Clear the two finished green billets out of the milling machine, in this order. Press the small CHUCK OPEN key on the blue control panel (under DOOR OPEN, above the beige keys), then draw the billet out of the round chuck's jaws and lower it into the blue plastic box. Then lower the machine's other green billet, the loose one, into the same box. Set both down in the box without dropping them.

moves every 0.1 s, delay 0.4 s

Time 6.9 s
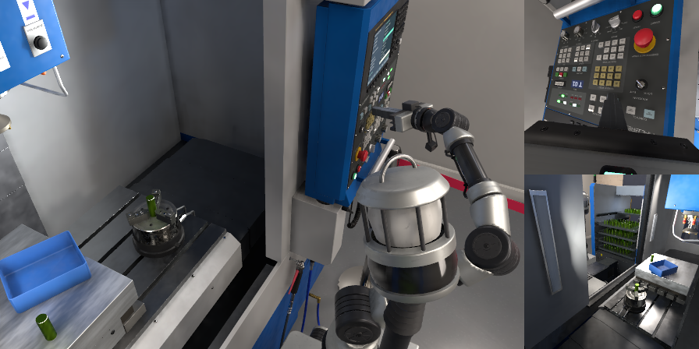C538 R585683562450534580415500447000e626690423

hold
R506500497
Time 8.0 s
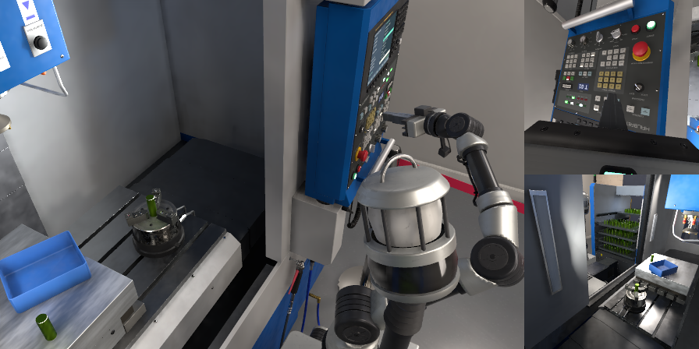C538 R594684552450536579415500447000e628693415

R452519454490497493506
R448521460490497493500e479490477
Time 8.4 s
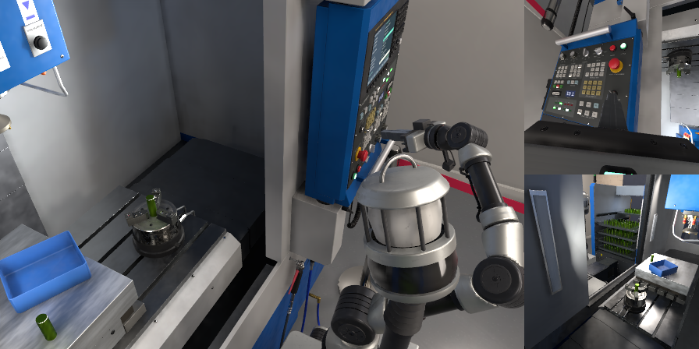C538 R587688532451547573417500444000e623690400

R440524480492498494500
R439524487493498494500
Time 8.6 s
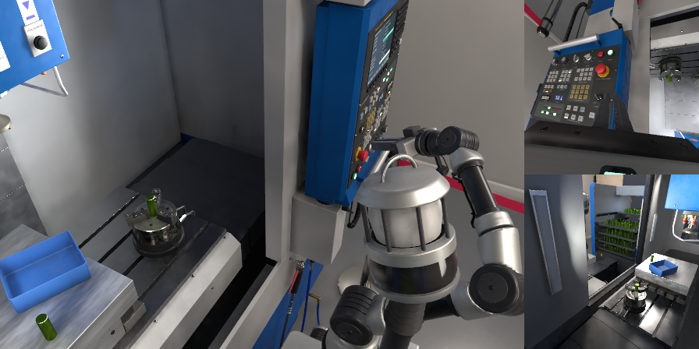C538 R579691524452553570418501443003e618688394

R438525494494498494500
R438525500495498494505
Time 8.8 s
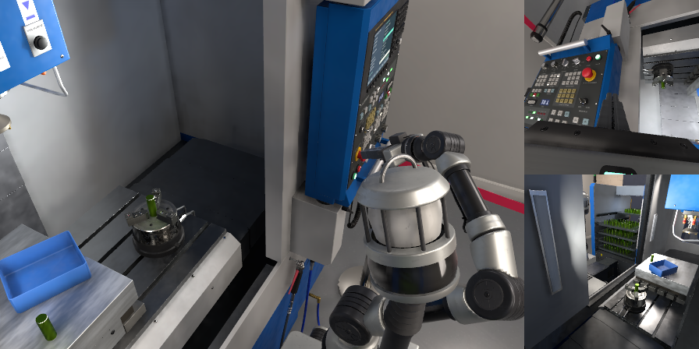C538 R570695518454559566419501442005e615686390

R439525505496499495500
R439525509497499495503
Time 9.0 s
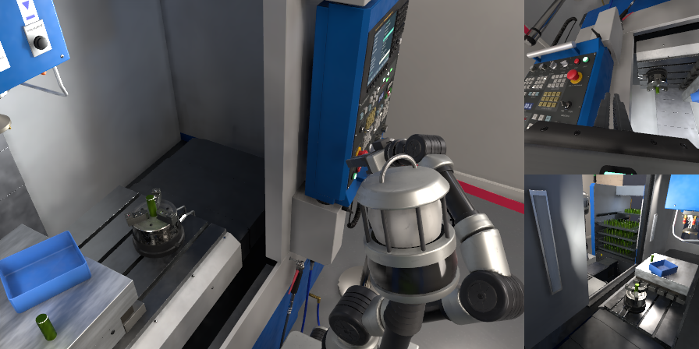C538 R559699514456564563419502441008e611683389

R440525512498499496500
R440524514498499496504
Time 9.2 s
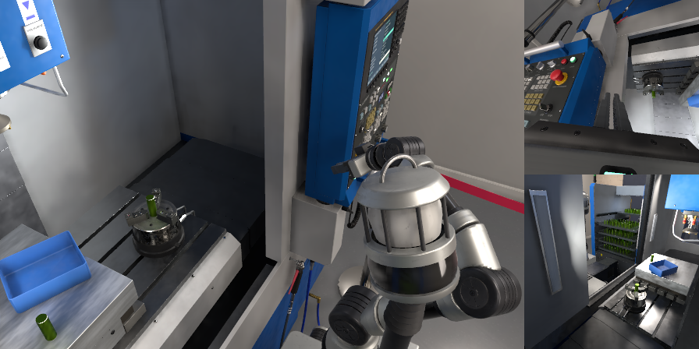C538 R549703512458568560420503440008e606679390

R440524515499499497500
R440524516499498497504
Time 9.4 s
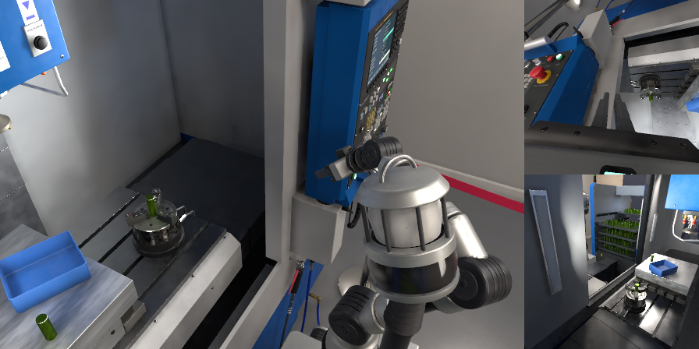C538 R538707513460571558420504440013e601675393

R440524516
R440524516500498499504
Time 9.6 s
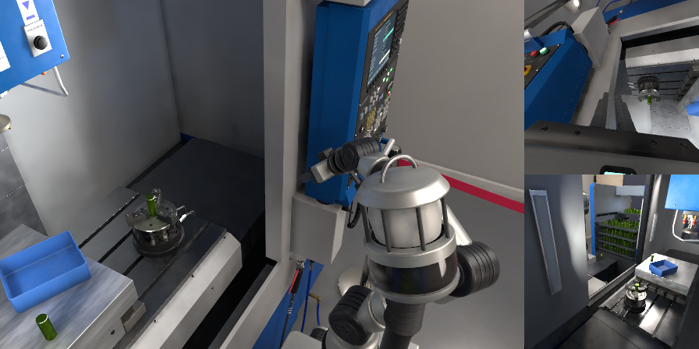C538 R527712515462573556421506439016e595670397

R440525515501498500500
R440525515502498501506
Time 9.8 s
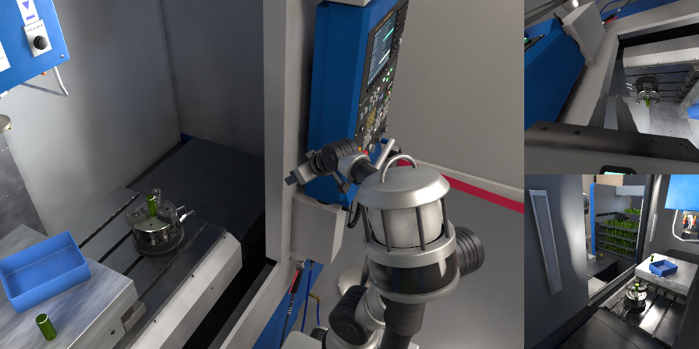C538 R517716517464575555421507439020e588666402

R440525516502497502500
R439524516503497503505
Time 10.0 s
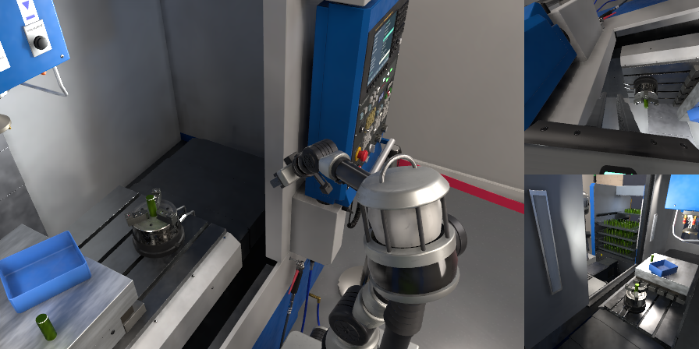C538 R506720520464576554422508438024e581662408

R439524515503497503500
R438524515504497504506
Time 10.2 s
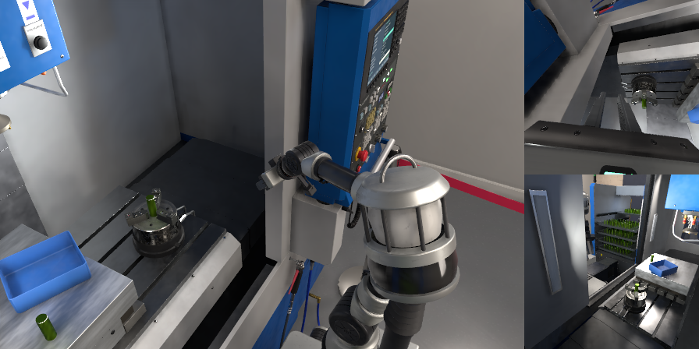C538 R496725523464576554423508437028e573660414

R439525515504496505500
R438525515504496506507
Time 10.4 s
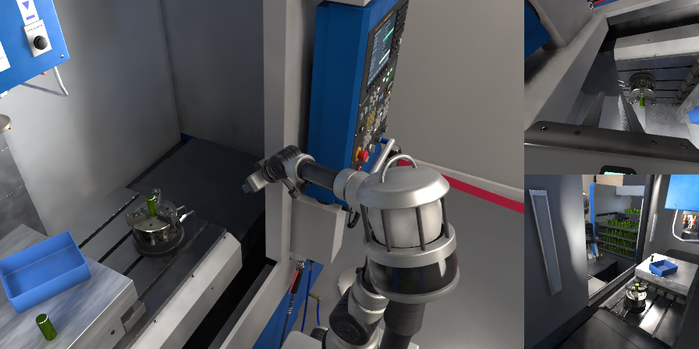C538 R485729525463575554423508436034e565659419

R439525514505495507500
R438524514505495508507
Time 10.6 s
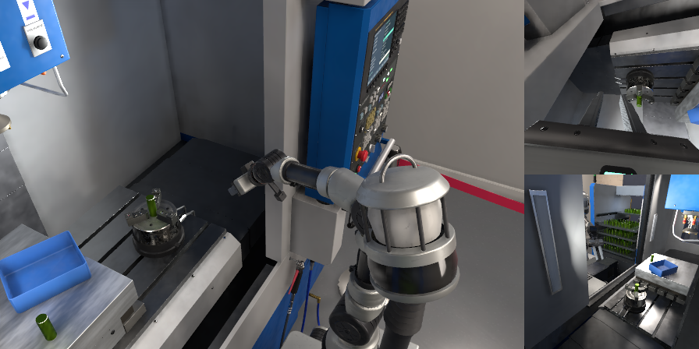C538 R475734528461574555424508435039e558658424

R439524514506495509500
R439524515506495510507
